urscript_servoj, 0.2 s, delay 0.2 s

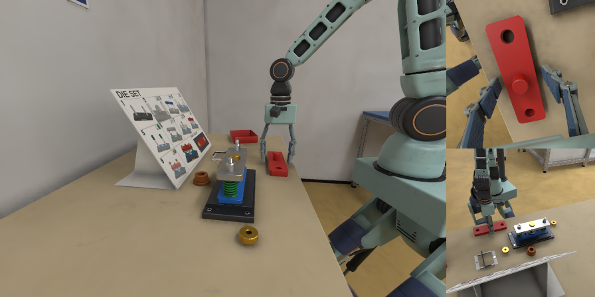R joints 26 8 -4 128 1 44 -106, 335 -171 30, 0 0 -100, 97 -23 0, 75. Torso joints 253. Base. Camera 565 467 272, -7 -95 -30, -100 7 -1
servoj([0.4505, 0.1396, -0.0626, 2.2400, 0.0117, 0.7643, -1.8554])
rq_move(116)
set_torso([0.253])
set_base([0.000, 0.000, 0.0000])

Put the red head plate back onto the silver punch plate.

servoj([0.4518, 0.1487, -0.0630, 2.2512, 0.0129, 0.7409, -1.8576])
